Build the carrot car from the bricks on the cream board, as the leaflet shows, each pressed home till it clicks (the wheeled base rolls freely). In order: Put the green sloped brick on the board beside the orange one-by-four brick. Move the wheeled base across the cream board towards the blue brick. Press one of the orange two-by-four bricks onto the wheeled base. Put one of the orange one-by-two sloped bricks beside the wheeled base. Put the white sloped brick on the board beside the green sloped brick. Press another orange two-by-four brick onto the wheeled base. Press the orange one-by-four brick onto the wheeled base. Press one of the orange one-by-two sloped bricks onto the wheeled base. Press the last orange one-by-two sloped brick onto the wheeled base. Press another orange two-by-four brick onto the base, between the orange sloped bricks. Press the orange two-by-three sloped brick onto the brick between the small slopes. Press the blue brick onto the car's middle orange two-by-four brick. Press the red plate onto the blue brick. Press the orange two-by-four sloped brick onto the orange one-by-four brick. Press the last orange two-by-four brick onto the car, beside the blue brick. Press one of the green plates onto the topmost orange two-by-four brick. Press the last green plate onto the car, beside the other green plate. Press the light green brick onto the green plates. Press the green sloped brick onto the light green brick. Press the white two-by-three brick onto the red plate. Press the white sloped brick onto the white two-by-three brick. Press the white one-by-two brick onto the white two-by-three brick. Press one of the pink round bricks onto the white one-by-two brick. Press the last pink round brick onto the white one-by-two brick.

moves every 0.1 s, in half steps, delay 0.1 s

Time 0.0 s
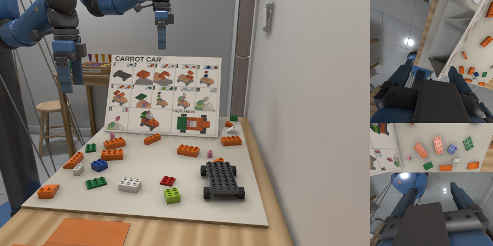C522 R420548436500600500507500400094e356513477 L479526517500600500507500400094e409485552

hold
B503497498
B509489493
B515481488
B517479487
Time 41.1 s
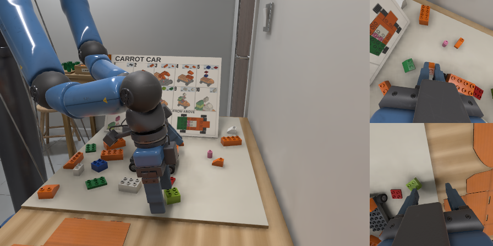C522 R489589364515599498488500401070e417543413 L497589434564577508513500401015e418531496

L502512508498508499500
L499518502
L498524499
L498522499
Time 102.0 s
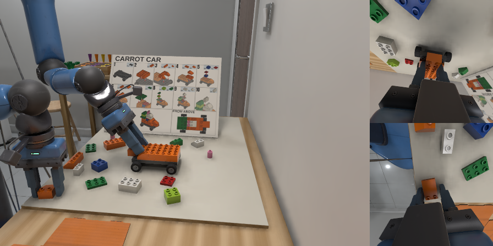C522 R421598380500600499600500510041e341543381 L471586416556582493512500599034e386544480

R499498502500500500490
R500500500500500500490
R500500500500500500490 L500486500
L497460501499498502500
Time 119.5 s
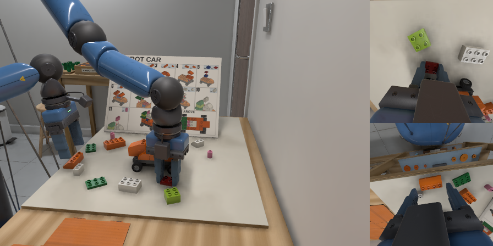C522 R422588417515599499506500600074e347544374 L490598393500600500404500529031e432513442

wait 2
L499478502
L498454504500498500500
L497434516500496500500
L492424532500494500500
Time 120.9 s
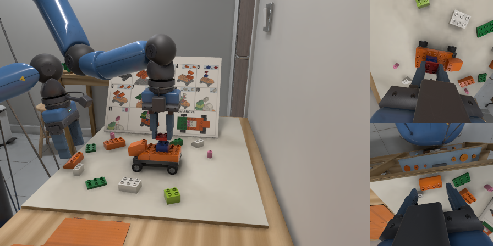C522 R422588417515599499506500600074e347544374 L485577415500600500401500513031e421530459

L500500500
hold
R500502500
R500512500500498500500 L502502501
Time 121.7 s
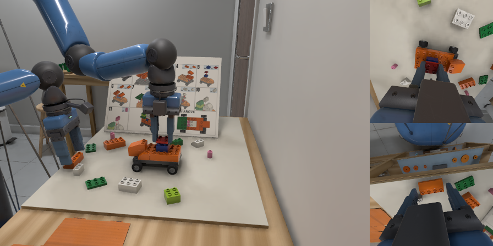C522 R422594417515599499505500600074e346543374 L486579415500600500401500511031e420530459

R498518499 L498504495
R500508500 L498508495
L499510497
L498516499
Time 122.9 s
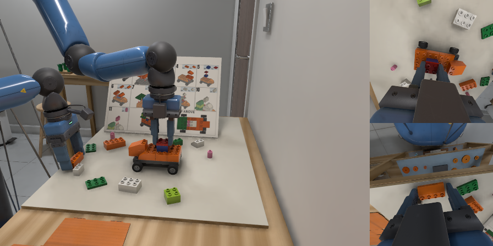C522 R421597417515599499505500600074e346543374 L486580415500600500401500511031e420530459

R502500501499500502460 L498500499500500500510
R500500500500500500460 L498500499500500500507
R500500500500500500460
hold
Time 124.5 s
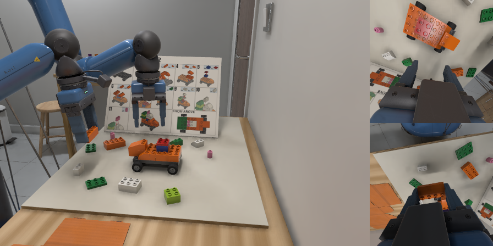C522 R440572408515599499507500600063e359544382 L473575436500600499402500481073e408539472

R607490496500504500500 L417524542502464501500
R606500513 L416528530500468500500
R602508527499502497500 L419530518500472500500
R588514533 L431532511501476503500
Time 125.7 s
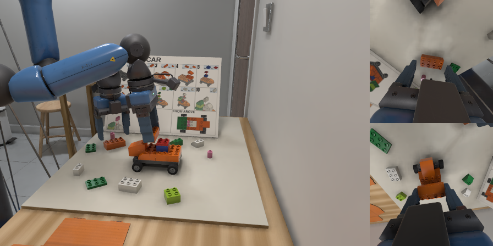C522 R478576416515599499511500599063e395535393 L444589445500600500416500445074e378544488

hold
R500504500 L498512499
R500510500 L498526499
R498512499 L498532499
R500512500 L500530500
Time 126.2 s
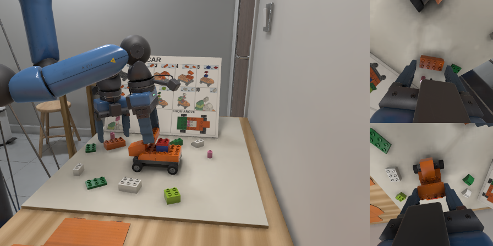C522 R478577416515599499511500599063e395536393 L444592445500600500416500445074e377544488

R502508501 L500524500
R503504499 L500516500
R503506499 L500508500
R500510500
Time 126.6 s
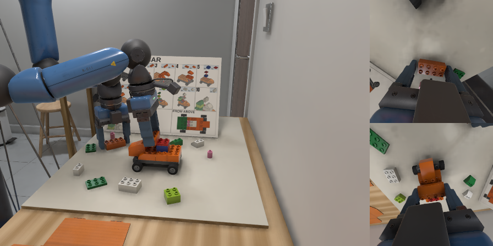C522 R479579416515599499511500599063e395536393 L444597445500600500416500446074e377544489

R500512500
R500514500
R500514500
R498516499 L498500499
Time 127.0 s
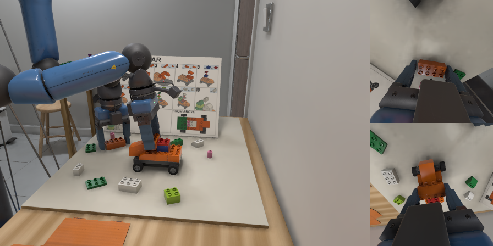C522 R479582416515599499511500599063e395536393 L444598445500600500416500446074e377544489

R499510502
R500504504
R500506504
R500512504
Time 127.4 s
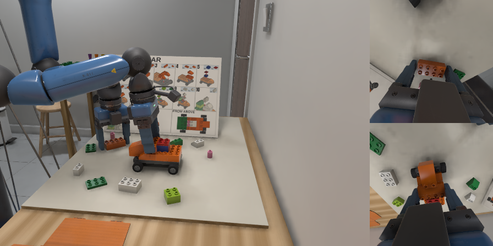C522 R479584416515599498511500599063e395536393 L444598445500600500416500446074e377544489

R499518502 L502500501
R497522501
R497528501
R497532501
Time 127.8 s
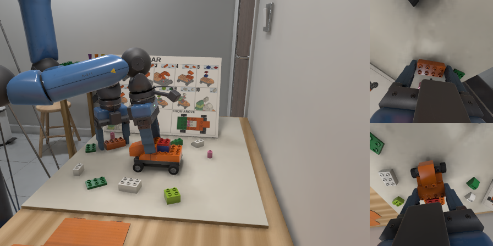C522 R479584416516599498512500599063e394536393 L443598445500600500416500446074e377544489

R497528501
hold
hold
hold
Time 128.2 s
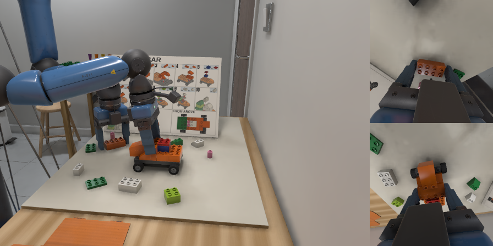C522 R479585415516599498511500599063e395536393 L443598445500600500416500446074e377544489

hold
L506502501
hold
hold
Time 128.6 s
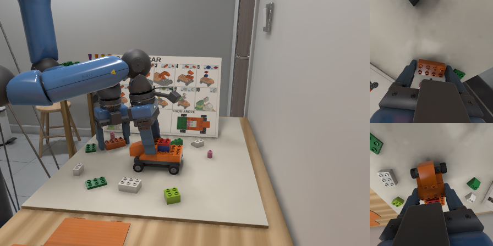C522 R479585415517599498511500599063e395536393 L444598445500600500416500446074e377544489

L504500500
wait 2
R497516503
R495504502500502504510 L504502500502500501460
R497500501500502504507 L502500501500500500460
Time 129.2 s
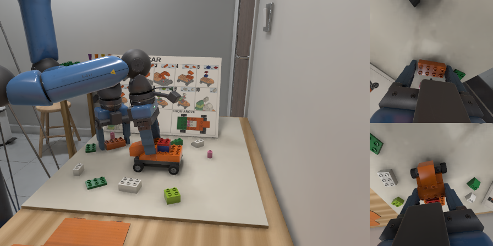C522 R479585416517599498511500599063e394536393 L444598445500600500416500446074e377544489

L500500500500500500460
hold
L500500500500500500490
L500500500500500500490
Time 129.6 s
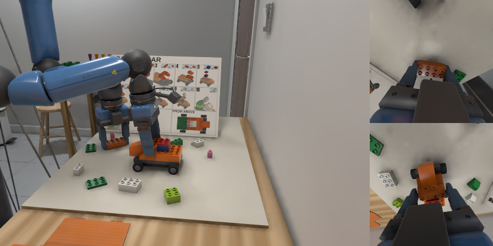C522 R479585416515599498512500599070e394536393 L444598445500600500416500445063e377545489

R500496500 L502496501500500500490
R500476500 L506476501500498500500
R499452497 L515454500500494500500
R488454468504518502500 L540440498500484500500
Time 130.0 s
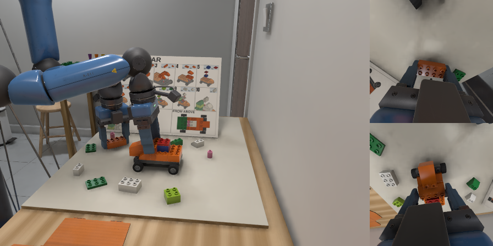C522 R479582416515599498512500599070e395536393 L445596445500600500416500445063e378544488

R471470432506540505500 L568436496500474500500
R449492413507558508500 L591438484500464500500
R428510412508572510488 L604446475502458501500
R408524432508576512500 L608454461502454501500
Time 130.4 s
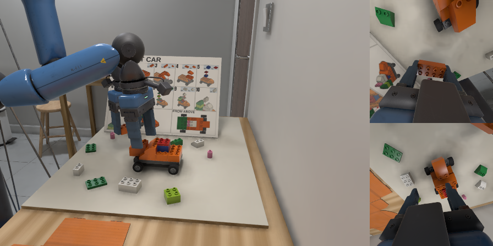C522 R473575404511599499538497592070e391538388 L458582444500600500428500430063e391544481

R396532459506574511500 L604460446500450500500
R402538484502562510500 L595470431499450497500
R417540500500546509500 L584480417499452497500
R443540505502530505500 L567492416498456499500
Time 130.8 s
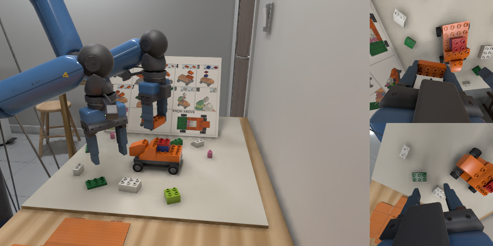C522 R452582393503600500580498560058e373543383 L481574432499600500458500409063e414536469

R465538504501518503500 L553504423498464499500
R486524502 L534518441499474497500
R495508502 L518524460499484497500
R499500502 L506518481
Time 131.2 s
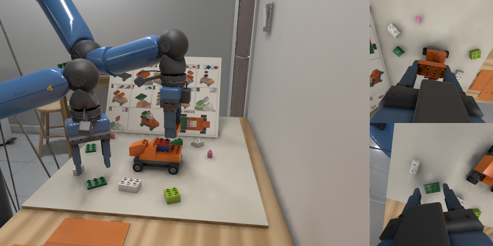C522 R443589394501600500589500546058e365544382 L493574416500600500485500401063e426527458

L500508496
L497502501500500500500
hold
L500500500
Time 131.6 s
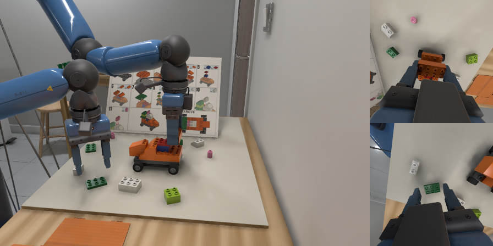C522 R443589394501600500588500547058e365544382 L494576414500600500488500401063e427526457

R500512500 L504504500
R499524502501498503500 L507510499
R499530502 L504514500499500502500
R500530500 L500516500
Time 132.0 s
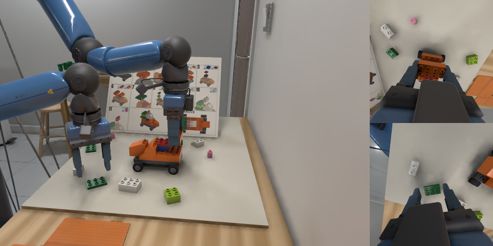C522 R443592395500600500588500547058e365544382 L495578414500600500488500401063e428525456

R500526500 L497514501
R500518500 L497514501
R500508500 L497512501
L497512501
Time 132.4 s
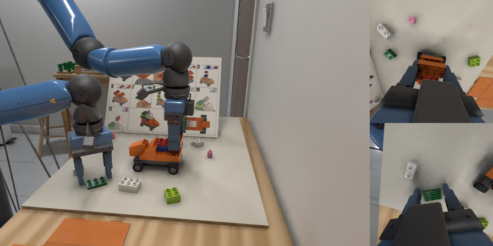C522 R443597395499600500588501547058e365544382 L495581414499600500488500401063e428525457

L497514501
L499516502
L499510497
L498504495
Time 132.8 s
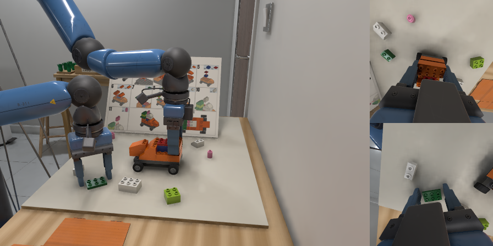C522 R443598395499600500588500547058e365544382 L494584414499600500488500401063e427525457

L498508495
L499512497
L498518499
L497524501
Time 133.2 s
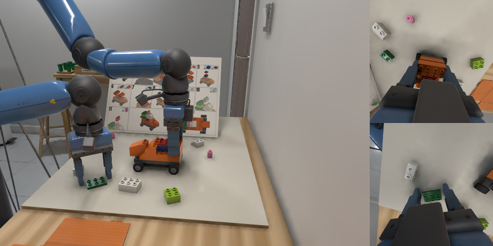C522 R443598395499600500588500548058e365544382 L495584414500600500488500401063e428525456

L497528501
R503502499 L497532501
L497528501
hold
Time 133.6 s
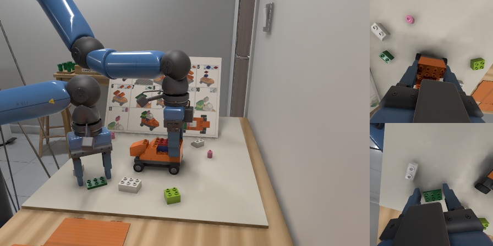C522 R443598395500600500588500547058e365544382 L495585414500600500488500401063e428525456

hold
hold
hold
R505502498
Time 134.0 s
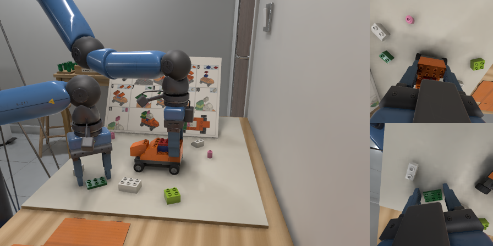C522 R443598395500600500588500547058e365544382 L495585414500600500488500401063e428525456

hold
hold
hold
hold
L496514500
